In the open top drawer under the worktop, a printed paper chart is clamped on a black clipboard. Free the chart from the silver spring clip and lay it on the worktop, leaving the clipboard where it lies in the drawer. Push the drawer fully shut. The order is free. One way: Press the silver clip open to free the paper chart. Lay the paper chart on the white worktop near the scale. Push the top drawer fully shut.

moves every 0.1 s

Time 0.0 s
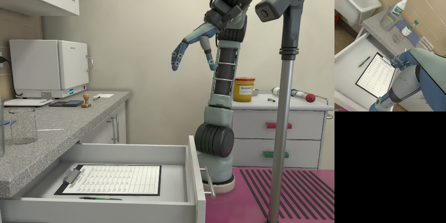C512 R517507433500600499400500504081t513490603i518589604m503590605r489590602l476588586e565472537

R501499500t500501500i500499500m500499500r500499500
R494505502500500501500t500509501i500491501m500491500r500491500l500493504
R483513506500500503500t500511501i500486501m500488500r500488500l500491504
R473520510500499504500t500514501i500487501m500488500r500489500l501491504
R465526512500499505500t500513500i500488500m500488500r500488500l501492503
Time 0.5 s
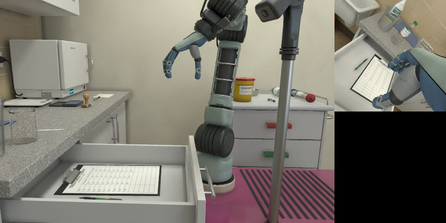C512 R508514437496600499400496503060t513503605i518574606m503577605r490577602l477578590e567472538

R460529514500500506500t500502500i500501500m500499500r500494500
R460529514501499507500t500512500i500494500m500496500r500493500l500493501
R460529514501499506500t500504500i500497500m500496500r500497500
R460529514500500506500i500497500r500497500l500496500
R461529514500500507500t500501500i500499500m500499500r500498500l500499500
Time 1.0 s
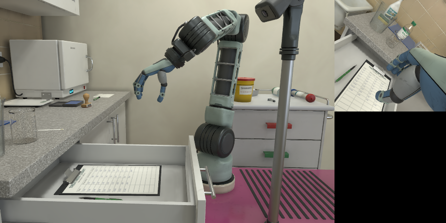C512 R485531444485599500401485503046t513511605i518569606m503570605r490569602l477570592e567472538

R462530514500499508500t501517497i500491499m500496499
R462531513500499508500t500500499i500500499m500499500
R463532513500499509500t500496500i500501500m500498500
R464533513500499508500
R465535514500499505500
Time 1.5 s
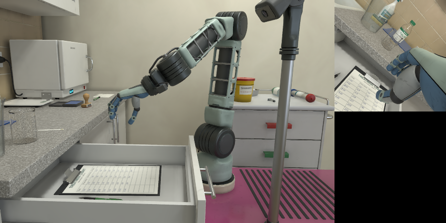C512 R463549451471596500404471501043t513512604i518568606m503568605r490568602l477570592e562471531

R467537514
R468538513500500501500
R470539512
R472542513
R475541512
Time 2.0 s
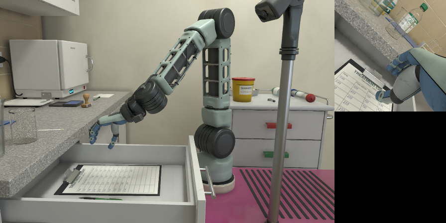C512 R446571459470595500405470500044t513511604i518568606m503568605r490568602l477570592e546470520

R479540511
R483534510
R489525507
R494514503
R498505501
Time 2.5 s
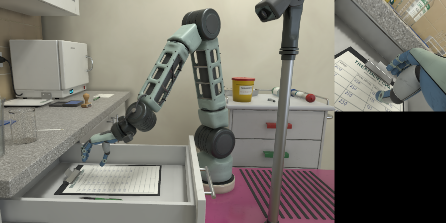C512 R439586462470595500405470501044t513511604i518568606m503568605r490568602l477570592e531472513

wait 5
R501498500
hold
R501498500
hold
hold
R491503500
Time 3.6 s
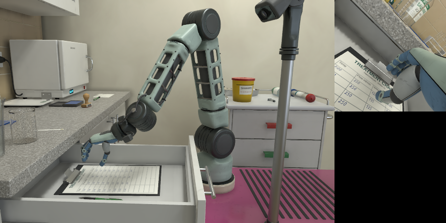C512 R439586462469595500405469501044t513511604i518568606m503568605r490568602l477570592e531472513

R481507499
R476511499e477506487
R477514499
R482515499
R488515500
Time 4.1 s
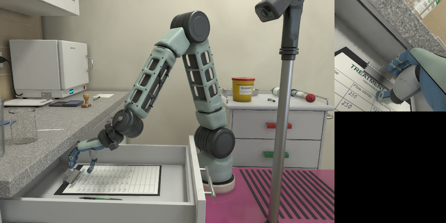C512 R428592462470595500405470501044t513511604i518568606m503568605r490568602l477570592e519476507

R494512500
R498509500
R500504500500499501500
R501501500
R501501500500500500500
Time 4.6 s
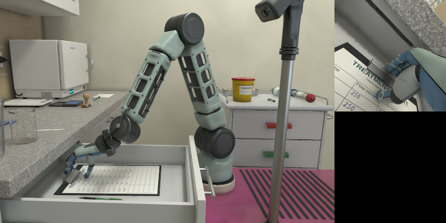C512 R426596462469595500405469500043t513512604i518568606m503568605r490568602l477570592e515477505

hold
Rt500498500
hold
R501503500
R501504500t500497501
Rt500497501
Rt500496501
hold
Rt500495501
Rt500492500
Rt498482500
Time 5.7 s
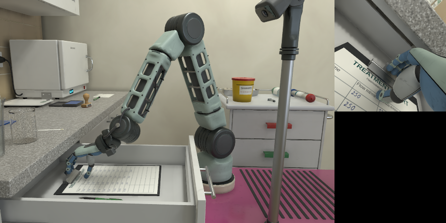C512 R426596462470595500405470500043t512513605i518568606m503568605r490568602l477570592e515477505

Rt497476498
Rt497473497
Rt496469493
Rt497469491
Rt497469488
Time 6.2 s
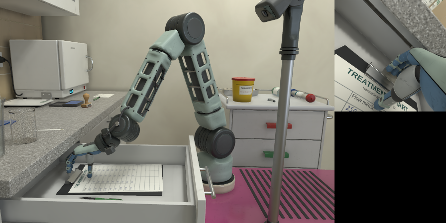C512 R426595462470595500405470500056t508497605i517565605m503567605r490568602l477570592e516477506

Rt498472488
Rt499479489
Rt501490493
Rt501497498
Rt502501502
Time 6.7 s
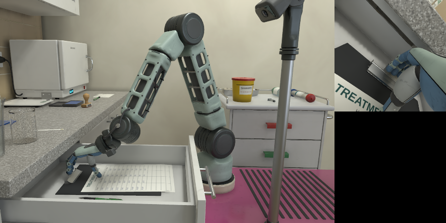C512 R426597462470595500405470500081t505472592i518565605m503566605r490568602l477570592e515478505

hold
R500502500t503505504
R502494500t503507505
R506487501t504509505
R515485500t501503502
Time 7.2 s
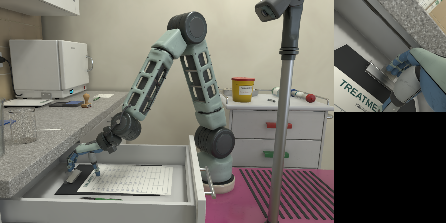C512 R428593462470595500405470500074t508481599i518567606m503567605r490568602l477570592e518477507

R523486500t500497498
R518492500t499494497
hold
hold
Rt500497498
R502498500t503510505i500515500m500515500r500515500l500511498
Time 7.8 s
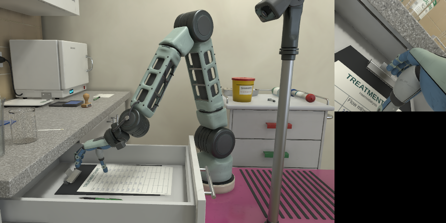C512 R433591462469595500405469500078t508477597i518567606m503567605r490568602l477570592e524474509

R507499500500500497500t505512506i500521499m500522500r500522500l500516495
R513500501500501493500i500518498
R518500502500502490500l500508496
R520501502500502489500
R520502502500502488500m500501500
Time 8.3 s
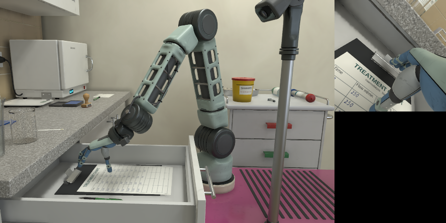C512 R441591463482598500402482502081t512489603i518587605m503589605r490590602l477587586e529473511

R519503501500502487500
R517504501499501488500
R515506501499501491500
R513511501500501495500
R511514501
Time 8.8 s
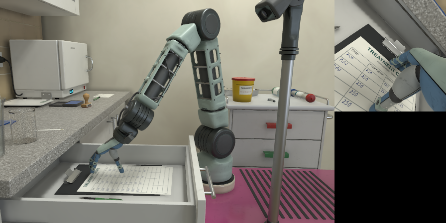C512 R450595463500600500400500505081t513489603i518587605m503590605r490590602l477588586e530473512

R507513501
R503509500
R501505500
hold
Ri500503499
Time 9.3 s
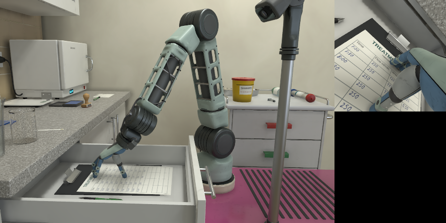C512 R452599463499600500400499505081t513489603i517587605m503590604r490590602l477588586e529473511

hold
Rt500504501i500497500m500494501r500496500l500497502
Rt500512501i500488501m500486501r500488500l500491505
Ri500486501
Rt500515501i500487500m500486501r500489500l500491504
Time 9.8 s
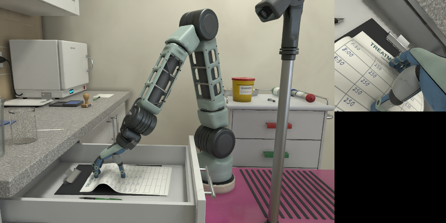C512 R451599463499600500400499505073t512496604i517579605m503584604r490580602l477581590e529473511

Rt500514501i500488500m500486501r500489500l500490502
Rt500514500i501487500m500487500r500489500l500490501
Rt500514500i501487500m500487500r500489500l500488500
Rt501512500i501488500m500488500r500488500l500489500
Rt501512500i500488500m500488500r500488500l500488500
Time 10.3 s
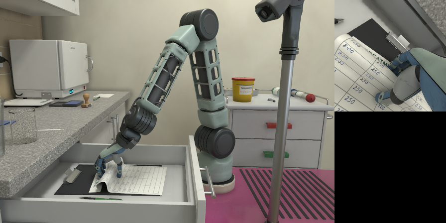C512 R451598463500600500400500505046t512509604i517565605m503569605r490565603l477566592e529473511

Rt501511500i500488500m500489500r500488500l500489500
Rt501511500i500495500m500489500r500494500l500495500
Rt501512500i500496500m500490500r500496500l500497500
Rt501504500i500498500m500495500
Ri500501500m500501500r500497500l500497500
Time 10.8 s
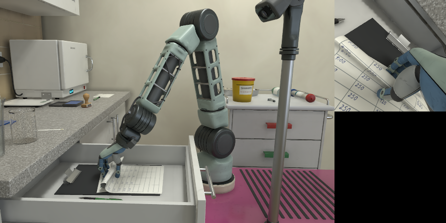C512 R452598463501600500400501505024t512516605i517552605m503553605r490552603l476554592e529473511

Rt502520495i500492498m500496499r500495500l500495500
Rt504536487i499484494m500492497
Rt506543479i499479491m500489496
Rt504532483i499482492m500491497r500498500l501497500
Rt503525487i500485493m501494498r501494497
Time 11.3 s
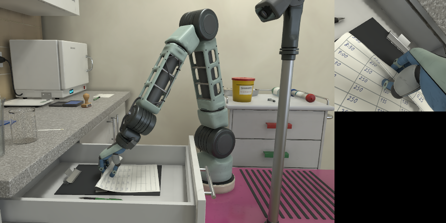C512 R452599463501600500400501505000t514534601i517546603m503547603r489548603l477549592e529473511

Rt502522489i499486494m501494498l500497500
Rt501517493i499487496r500496498l500497500
Rt502511496i502490497m500497499r500499500l500497500
Rt502508498i502492498m500498500
Rt501506499i502493499l500498500
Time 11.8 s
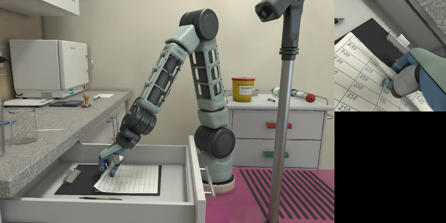C512 R452599463500600500400500505000t514533602i517546604m504546604r490545602l477545592e529473511

Rt500502500i501495499m500499500
R501503500t499500501i501497500
R501501500t499499501r500501500l500498499
R501495500t499498501i500499500m500500501
R501489500
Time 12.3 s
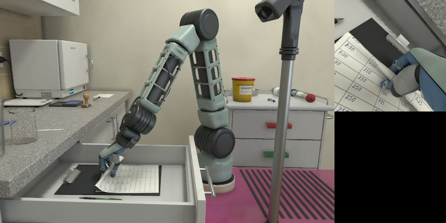C512 R452598463501600500400501505002t514530604i518544605m504545604r490546602l477543592e530473512

R501483500l500499500
R501477500r500501500
R501471500t499499500
R501467500
R500468500
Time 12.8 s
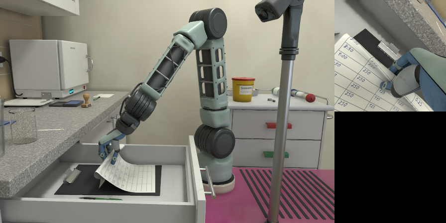C512 R452585463501600500400501505004t513529604i518544605m504545605r490547602l477542592e539471517

R500470500r500501500
R501479500
hold
hold
Rr500501500
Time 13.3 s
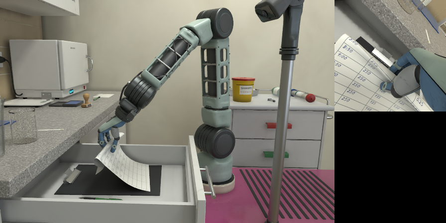C512 R452576463501600500400501505004t513528604i518544605m504545605r490548602l477542592e545470520

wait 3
Rr500501500
hold
hold
R500484505
R500467510r500501500
R500455514
R501450516
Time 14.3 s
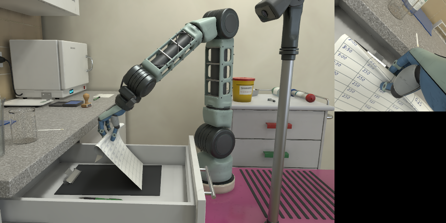C512 R451564467500600500400500505004t513528604i518544605m504545605r490550602l477542592e552470525

R501448517
R500447517r500501500
R498450520
R496453524
R494456531500499500500e512502514
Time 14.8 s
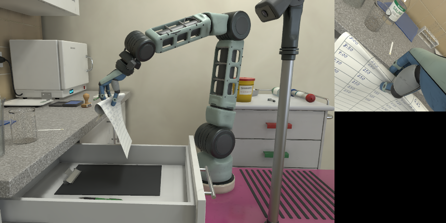C512 R450537478500600500400500505004t513528604i518544605m504545605r490551602l477542592e565471532

R492462536500498500500r500501500
R489469541500497500500
R487474545500496500500
R485480547500496500500
R485484547501496500500r500501500
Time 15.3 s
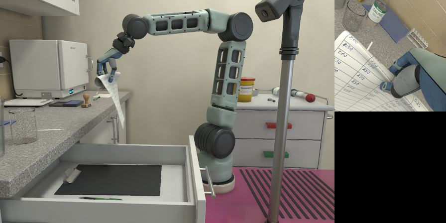C512 R443521502501600499400501498004t513528604i518544605m504545605r490552602l477542592e568472538

R485485548501496500500
R484486549500496500500
R481487548500496501500
R478488545500496501500r500501500
R471491541500496500500
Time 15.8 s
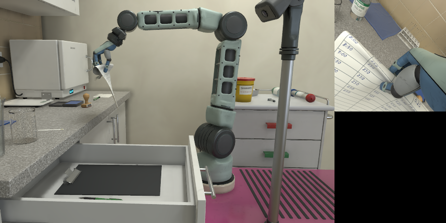C512 R433513528500600500400500491004t513528604i518544605m504545605r490553602l477542592e563471539

R464496535
R458501527
R453504520
R450508514
R450511509
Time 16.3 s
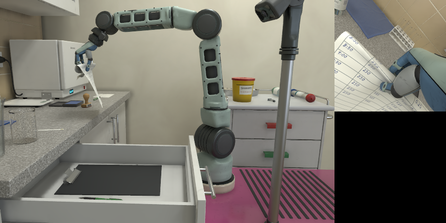C512 R411514542500600500401500489004t513528604i518544605m504545605r490554602l477542592e536471526

R450514506e440512474
R450518504
R453522503
R456526504
R459532503
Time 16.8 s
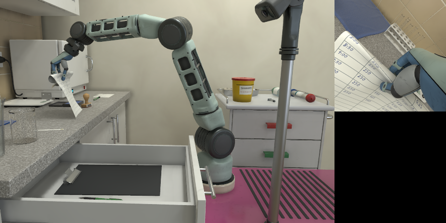C512 R381526545501600500401501489004t513528604i518544605m504545605r490554602l477542592e505480516

R464535502
R467539501
R470541501e466520498
R474541501e470519498
R479540500e475517500
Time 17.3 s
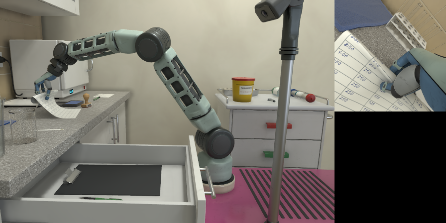C512 R363548546500600500401500489004t513528604i518544605m504545605r490554602l477542592e486490515

R486533500e481513501
R492523501e488509501
R497511500e494505501
R500503499e498501500
hold
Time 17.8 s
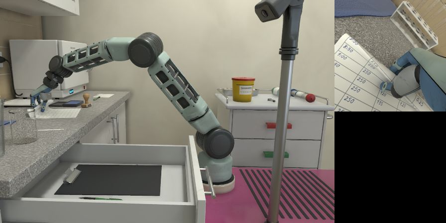C512 R358560546500600500401500489004t513528604i518544605m504545605r490554602l477542592e480495515

R501498500500499500500
R501498500
hold
hold
hold
R501498499
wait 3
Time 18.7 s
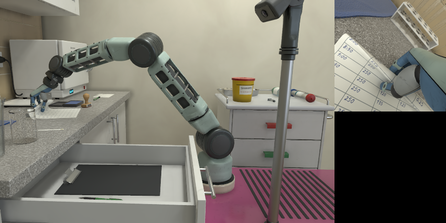C512 R358560546500600500401500488004t513528604i518544605m504545605r490554602l477542592e480495515

R501497500t500497501i500503501m500503501r500503501l499503501
R501495500t499486502i501517503m499516502r500513502l496515503
R501494500t500474501i500530501m500526501r500519501l498532500
R501494500t500474500i500531499m500526500r500522499l502530498
R501492500t500482499r500516499l503523495
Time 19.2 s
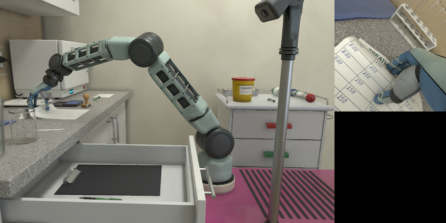C512 R358558546500600500401500488058t513503605i518575606m503572607r490575603l475573592e480494515

R502489499i500510498m500512498r500509499
R509481499l501506498
R519473497l501501500
R530469493l501501500
R538470487l500501500
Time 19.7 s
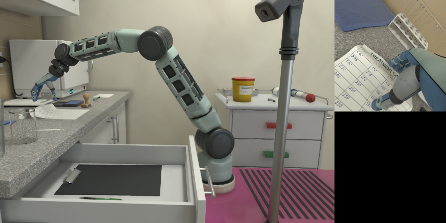C512 R368546544500600500401500488071t512498605i518581605m503581605r490581602l477581590e489488515

R542475481e544476492
R545480478e548477493
R545486475500502499500
R545490473500504499500
R545494471500504498500
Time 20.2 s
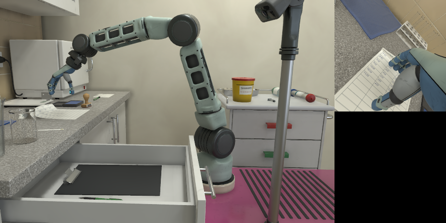C512 R389538532500600500400500491071t512498605i518581605m503581605r490581602l477582589e516476513

R545496471500504498500
R546498470500504498500
R545498470501503499500
R545498469501503499500
R543499470500503499500
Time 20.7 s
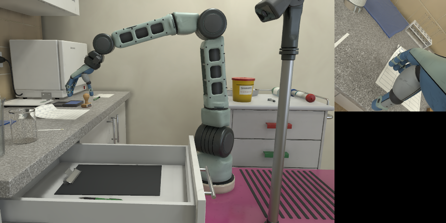C512 R416537514503600500400503498071t512498605i518581605m503581605r490581602l477582589e541470527

R544500469500503499500
R544500468500503498500
R543500466500503498500
R542500465500503499500
R541501465500502499500e516503517
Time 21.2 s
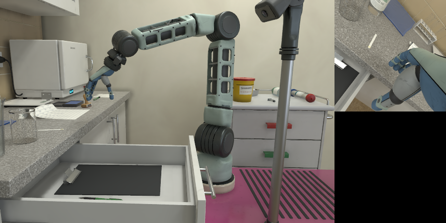C512 R438538498505600500400505503071t512498605i518581605m503581605r490581602l477582589e556471541

R540502465
R539502464500500499500
R538502463500500499500
R538503462500500499500
R537504462500500498500
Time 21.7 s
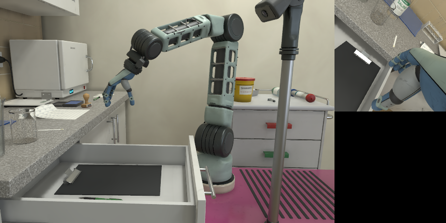C512 R461540476507600500400507504071t512498605i518581605m503581605r490581602l477582589e561472546

R536504461
R535504461e495499496
R536505461500500499500
R538505463
R541505465499500499500
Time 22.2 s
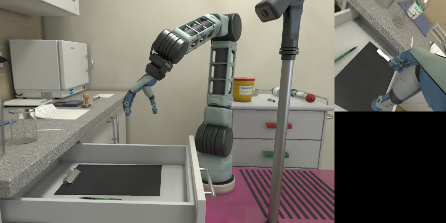C512 R480542457508600500400508504071t512498605i518581605m503581605r490581602l477582589e560472542

R542506469499500498500
R544506472
R546506475500500498500
R548507479
R550508482500500498500e497500498
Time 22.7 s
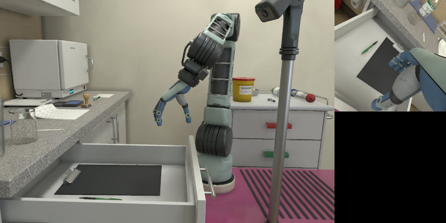C512 R505546442511599500401511504071t512498605i518581605m503581605r490581602l477582589e560471539

R550507488e497500500
R552508491500500498500e499500501
R551509495500500498500
R551513497500500497500
R548519498499500497500
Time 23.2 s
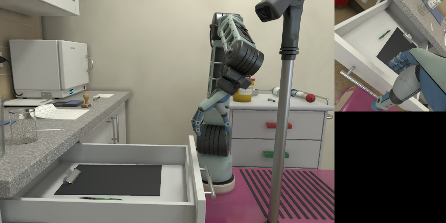C512 R535553438515599500401515504071t512498605i518581605m503581605r490581602l477582589e559471539

R545526499
R538534500500499498500
R531541501
R523546502
R515549502
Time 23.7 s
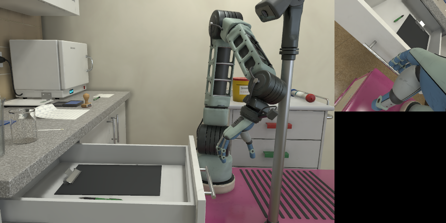C512 R553575438517598500402517503071t512498605i518581605m503581605r490581602l477582589e557470530

R507548502
R502545503
R499536503
R499526502
R500513501
